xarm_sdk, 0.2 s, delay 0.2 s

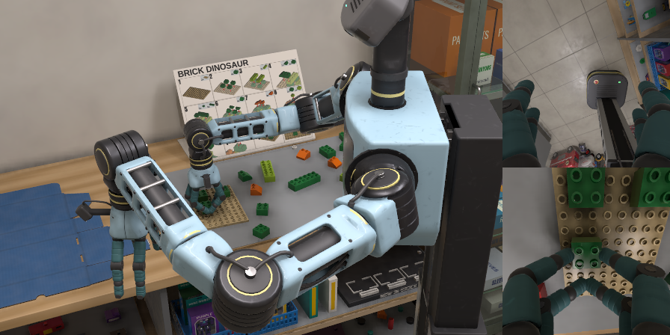R 470 -356 40, -4 -2 -100, -93 -37 4, 24, tips 19 -20 130, 19 21 131, -19 5 126, -19 -5 125. L 489 229 297, 0 0 -100, 0 -100 0, 112, tips 19 66 131, 19 -66 131, -19 -66 131, -19 66 131. Base. Camera 184 1136 1012, 9 -87 -49, -100 -9 -4
right.set_servo_cartesian([469.7, -355.6, 40.3, 177.5, -0.1, -68.0])
right.set_gripper_position(183)
right.move_thumb(19.0, -19.5, 130.0)
right.move_index(18.6, 20.7, 131.3)
right.move_middle(-18.6, 4.6, 125.7)
right.move_ring(-18.6, -4.9, 125.5)
left.set_servo_cartesian([488.6, 228.8, 297.2, -180.0, 0.1, 0.0])
left.set_gripper_position(850)
left.move_thumb(18.6, 66.1, 131.0)
left.move_index(18.6, -66.1, 131.0)
left.move_middle(-18.6, -66.1, 131.0)
left.move_ring(-18.6, 66.2, 131.0)
base.move(0.0, 0.0, 0.0)

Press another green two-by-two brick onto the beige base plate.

right.set_servo_cartesian([469.4, -355.7, 28.6, 177.4, 0.1, -68.1])
right.set_gripper_position(72)
right.move_thumb(18.0, 11.5, 113.9)
right.move_index(18.6, -26.2, 97.3)
right.move_middle(-18.6, -24.3, 103.5)
right.move_ring(-18.6, 23.8, 103.5)
left.set_servo_cartesian([488.8, 229.4, 296.8, -180.0, 0.2, 0.0])
base.move(0.0, -0.1, 0.0)
